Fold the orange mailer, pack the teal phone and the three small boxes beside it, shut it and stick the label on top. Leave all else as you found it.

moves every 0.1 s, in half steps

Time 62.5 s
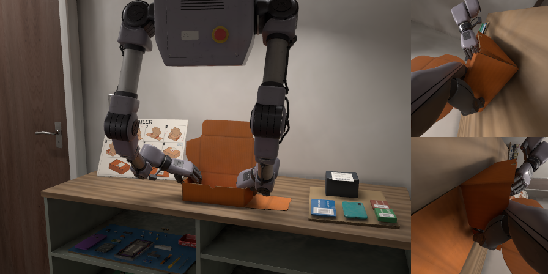C509 R542618624530564570406510531000t514536624i521549625m505550624r489549621l472548609e543534524 L484615639534582545406525525017t512464622i522433625m505432626r487432622l468432610e433541560

hold
hold
hold
L502504500508498510500
L504506501519498520500
L504510501526498523500
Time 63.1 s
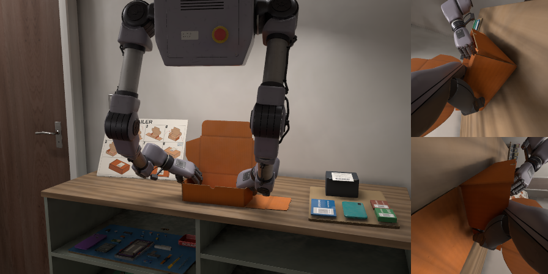C509 R542618624530564570406510532000t514536624i521548625m505550624r489549621l472548609e543534524 L484615639526581553405513527016t513464622i522432625m505432625r487433621l468435609e434540557

L500514498527498519500
L500518498528498514500
L500522498525498507500
L500520500515498505500
L500516500506500503500
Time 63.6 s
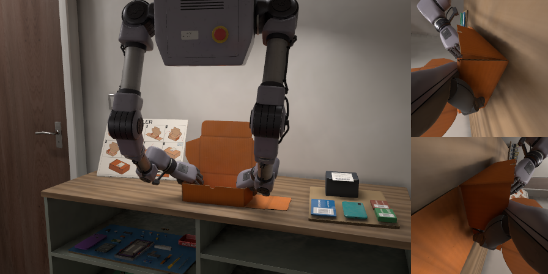C509 R542618624531564570406510532000t514536624i521548625m505549624r489549621l472548609e543534524 L484616639519571568404501527015t513463622i522432625m505433625r488435621l468436609e438539551

hold
hold
L498512502503500507500
L498508502504500509500
L496506501506500513500
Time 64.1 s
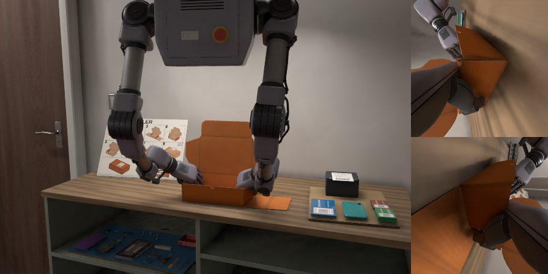C509 R543618624531564570406510532000t514536624i521548625m505550624r489549621l472548609e543534524 L484616639517571568404497527015t513462622i522431625m505433625r488435621l468436609e438539550

L493504503507500516500
L491506502507500518500
L489506504507498518500
L487506504505498515500t503481492i499517496r500502500l500501500
L487506506506498513500
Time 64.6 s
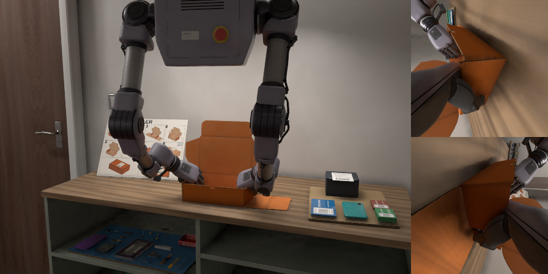C509 R543618624531564570406510532000t514536624i521548625m505550624r489549622l472548609e543534524 L483616640509570571405486527014t515460621i523429625m505432625r488436621l468436609e439538548

L487506506504500511500m500509497
hold
hold
L495504503491498504500t502486494i499513497m500506498r500502500
L502502502479498504500t501495498i500504499m500502499r500501500
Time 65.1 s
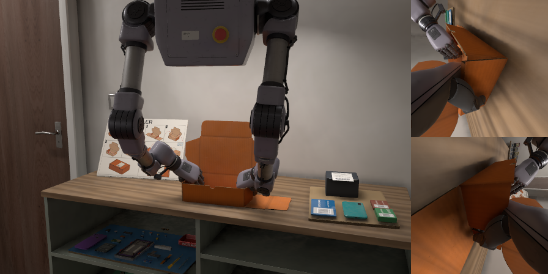C509 R542618624531564570406510532000t514536624i521548625m505550624r489549622l472548609e543534524 L483616640507573568405484527015t516461622i523429625m505432625r488437621l469437609e439538548

L504506503471496505500t500499500i500499500m500499500r500499500
L504510501466496506500t499499499l500499500
L504512501462494507500r500499500
L502510500462494507500
L502508500475496505500t501504501i500499500m500499500r500498501l499497500
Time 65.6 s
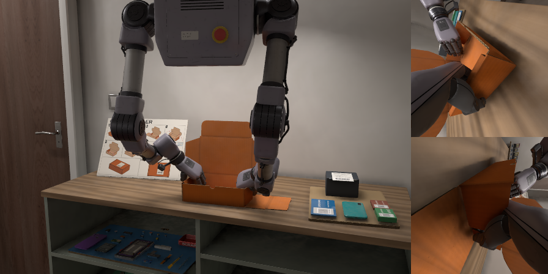C509 R542618624531564570406510532000t514536624i521548625m505550624r489549621l472548609e543534524 L484617640501590544405488528021t514465623i523427625m505430625r488434621l468436609e438541557

Lt502499500i500501500m500501500r500499500
Lt502494499i500503500m500502500r500501500
Lt501488497i500504500m500503499
Lt502480493i499509499m500506499r500503499
Lt503474489i499513497m500507498r500503499
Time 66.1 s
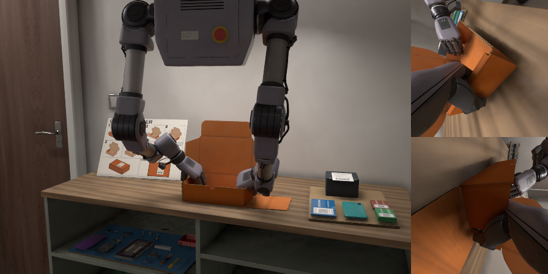C509 R542618624531564570406510532000t514536624i521548625m505550624r489549621l472548609e543534524 L484617640501590543405488528019t515464623i523429625m505431625r488434621l468433609e438542559

L499506496497500493500m500507498r500503499
L499504496494500487500t503475489i499512497m500508498r500504499l500502500
L499502496493500482500
L499500496494500480500r500504499
L499500496494500480500m500507497r500505499
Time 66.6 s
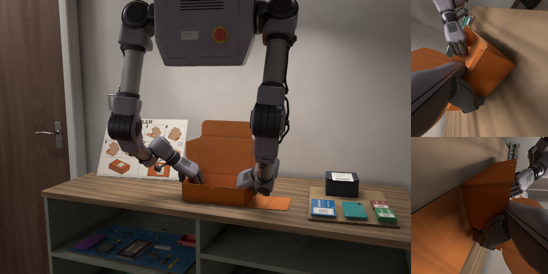C509 R542618624530564570406510532000t515536624i521549625m505549624r489549621l472548609e543534523 L483617640513591539404502528011t513460622i522434624m505434625r488435621l468435609e435542561

L498500498493500482500
L498500498496500489500r501507498
Lt506479491l500502500
L503502496t506480491l500502500
hold
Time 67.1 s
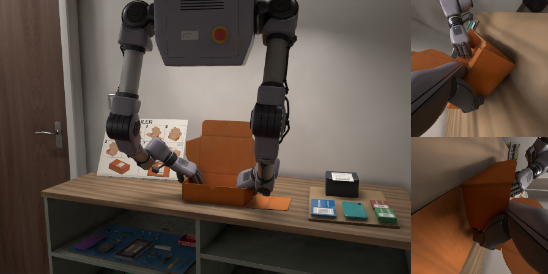C509 R543618624530564570406510531000t515536624i521549625m505549624r489549621l472548609e544534524 L483617640518591537404508528009t513459621i522435624m505434625r488434622l468434609e433542563

Ll500503500
Lr501508497l500503500
Ll500503500
Li500508498l500502499
L503502496500498498500l500501499
L501502494513496498500
L500500492527494499500l499502500
L502500492535496501500l499501500
L501502494536496501500l499501500
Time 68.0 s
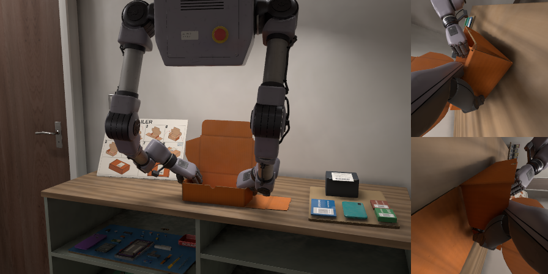C509 R543618624530564570406510531000t515536624i521549625m505550624r489549621l472548609e544534524 L483617639517584551404503527009t514459622i522435624m505434625r488435621l468435609e434540556

L501508496536498501500l500501500
L500512498535500501500t505479491i499509497m500508497
L500514500529500497500
L498520498525500497500t502476489i499511496r500502500l500501500
L498524498523502496500i499511497m500506498
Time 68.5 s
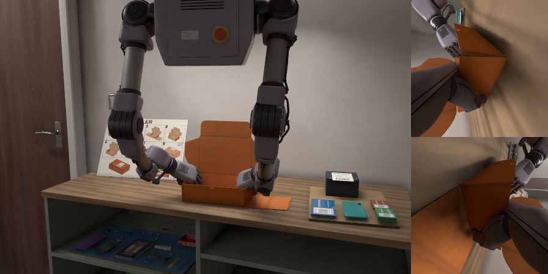C509 R542618624530564570406510531000t515536624i521548625m505550624r489549622l472548609e543533524 L483617640516570569404496526008t519460622i522436624m505437624r488438621l468436609e438539550

L497528495
R498500498500500500500 L501504494493498497500r500502500l500501500
R498500498
L505506497500500490500i499513496m500507498r500503499
L503502496t502478489i499511496r500504499l500501500
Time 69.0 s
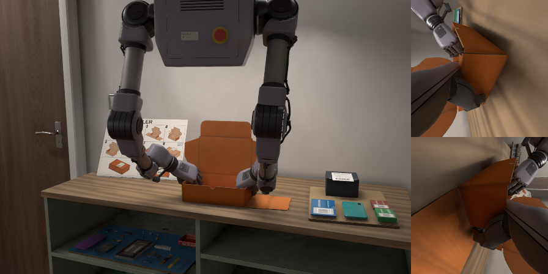C509 R542618624531567568406511532000t514537624i521549625m505550624r489549622l472548609e544534523 L483616640514572568404494526006t517457622i522436624m505437624r488437621l469437609e438539550

hold
hold
hold
R498508498508498502500 L503504494500500500500
R495514495511498504500 L506506491493500503500t502482492i499508498m500505499r500503499
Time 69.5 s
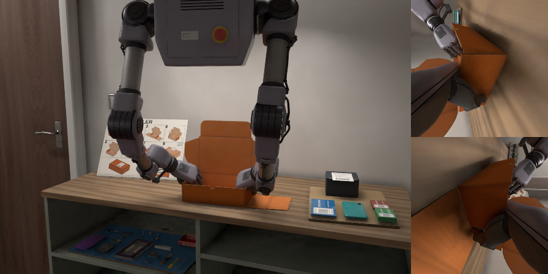C509 R542618624530565570406509531000t514537624i521549625m505550624r489550622l472548609e544534523 L483616640514571569404493526006t518458622i522436624m505437624r488438621l469438609e438539549

R493518493511496504500 L510506488482500509500t500494498i500503500m500502500r500501500
R496522491514496503500 L514508489468498516500t500499500i500499500m500499500r500499500
R498524489 L512510492460496517500t501498499l500499500
L509510496461496513500t500496499i500499501m500500501r500501500l500501500
R488526488506500509500 L505508497474498507500t501483494i499507499m500504499r500503500
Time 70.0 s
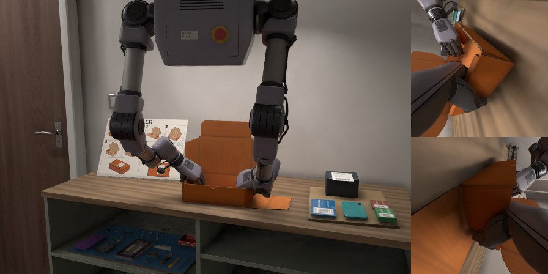C509 R542618624530562572405510531000t516537624i521550625m505550624r489550622l472548609e543533524 L484618639503587549404488526015t515465624i522435624m505436625r488438621l469438609e439541555

R484526489 Lt503471488i499512497m500507498
Lt504468485i499513496m500507497l500501500
Lt505470486m500506498
L507504493496500491500t507472487r500501500l500501500
L503502493493500484500i499509497
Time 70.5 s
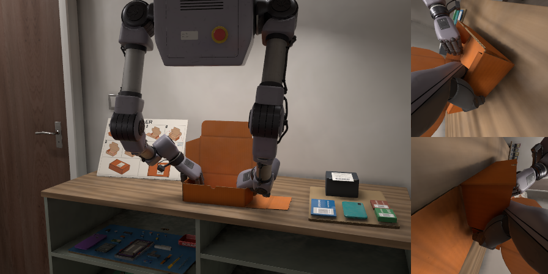C509 R543618624531562572406511532000t516537624i521550625m505550624r489550622l472548609e543533523 L484618639503589545404490526004t513460623i522441624m505441624r488440622l469440609e438541558

L502502492493500482500r500504499
L501502494493500482500m500505498
L499500494494502480500r500505498
L499500496496502481500t508473487l500501500
L499500496496500487500
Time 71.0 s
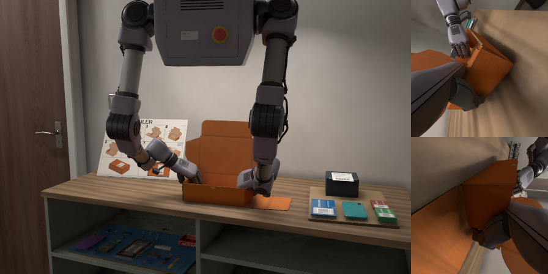C509 R543618624531562572406511532000t516537624i521550625m505550624r489550622l472548609e543533523 L483618639518590540404507528004t513459623i522441624m505440625r488439622l469438609e434541561

Lt508474487m500506497l500503499
Ll500504499
Ll500504499
Lt509474487l500503499
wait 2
L507502495513496498500t509475488l500502500
L507502493527496499500
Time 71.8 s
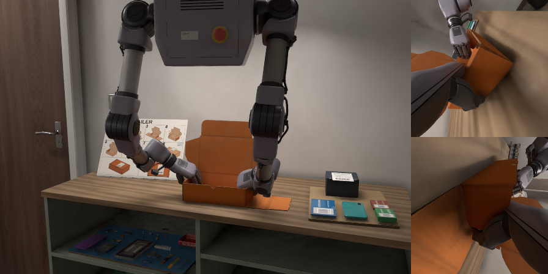C509 R543618624531562572406511532000t516537624i521550625m505550624r489550622l472548609e543533523 L483617639520589541404508528004t514459623i522440624m505439625r488439622l469437609e434541559

L508502491533496498500t508476489i499508497l500502500
L510502492535496499500l500503499
L509508494535498497500m500506498
L509512496534500494500t506475488m500505498l500501500
L507516495530500493500t500474488r500503499l500499501
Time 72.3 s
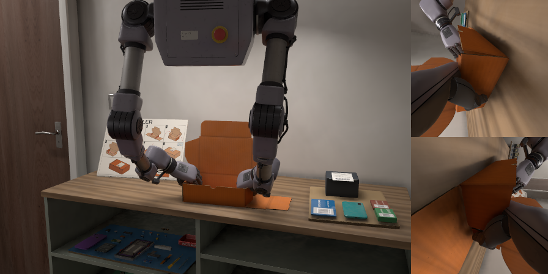C509 R543618624531562572406511532000t516537624i521550625m505550624r489550622l472548609e543533523 L484617639519572566404502526004t520461624i521442623m505441624r488441621l469439609e438539551

L505524493527500495500
L503528493523502494500r500503499l500501500
L502534488512498488500
R500500498500500500500 L500500498500500500500t499475488l500502500
L503502496
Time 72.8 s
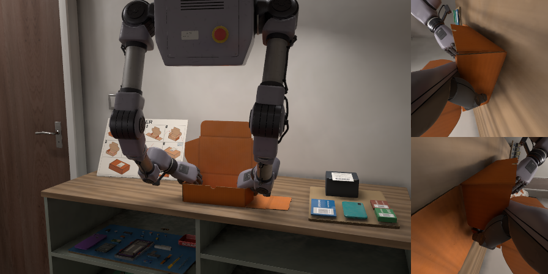C509 R543618624532563571406512532000t516537624i521550625m505551624r489551622l472548609e543533523 L484615641516564575404494526004t519459624i522440624m505440624r488441622l469440609e439538548

Lt501477489i499513496m500508498l500501500
L502502498m500508497l500502500
hold
hold
R502502500
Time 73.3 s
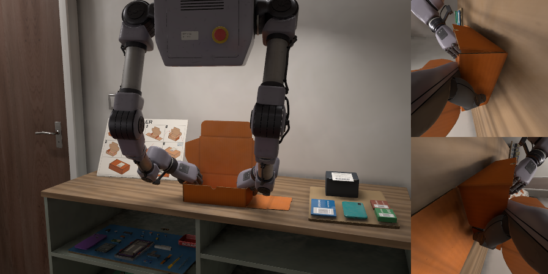C509 R543618624531564570406511532000t515538624i521550625m505551624r489550622l472548609e543533523 L484615640517567572404496526004t517458623i522440625m505439625r488440622l469441610e439539549

R498508498507498503500t503525489i499485493m500495497r500496498 L502508498t503479491i499509497m500506498
R493514497509498506500t503522491i499487494m500496498r500497499l500501500 L501514496505500495500t503482492i499508497m500505498r500504499
R489518494509496506500t502519493i499489495m500496499 L501518496t502484493i499506497r500503499
R489524492511496506500t502518494i499490496 L499524496t500485494i500505498m500504499
R494524489t501516494i499490496m500497499l500501500 L499526496t500485495
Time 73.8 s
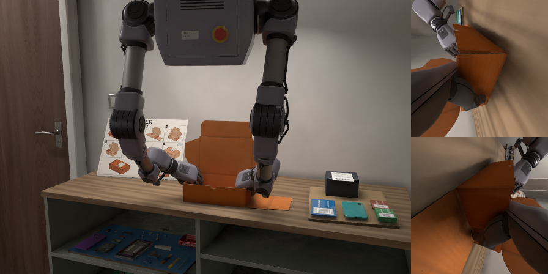C509 R541618625528564572405507531000t516538624i521551625m505550624r489549622l472549609e543534524 L484616640517567572403497526004t516460624i522440624m505440625r488440622l469441610e440538549

R496522487t501515495i499490496 L499528496t501486495i500504499m500503499
Ri499490496 L498528498r500502499
Rt500514495l500501500 L498528498t502487495
Rt500514495
hold
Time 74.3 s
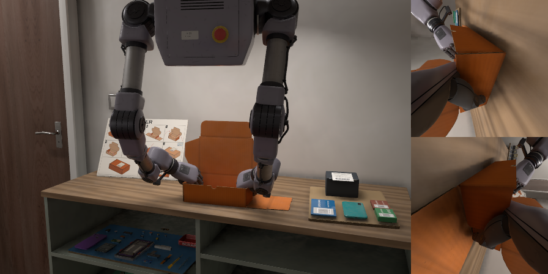C509 R542618625530562572405510531000t517537624i521551625m505551625r489550622l471550609e543534524 L484616640516567573404493527005t515460624i522440624m505440625r488440621l470442609e440538549

Li500504499
Ri499492497l500501500
hold
R484522489506498511500t500517494i499490496 L499528496t502485494i500505498
R492516488497498516500t502526489i499486493m500494497r500496498 L499528496500500488500t503476489i499510496m500506497r500503499l500501500
